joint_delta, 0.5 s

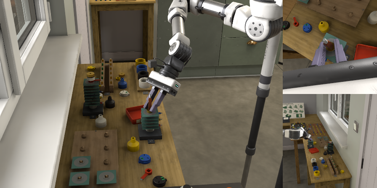R joints 51 97 -104 135 -133 49 64, 679 177 111, 51 42 -75, 63 -78 0, 21. Torso joints 658. Base. Camera 795 1219 737, -7 -87 -48, -100 8 0

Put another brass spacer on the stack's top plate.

R501500500501499501500511
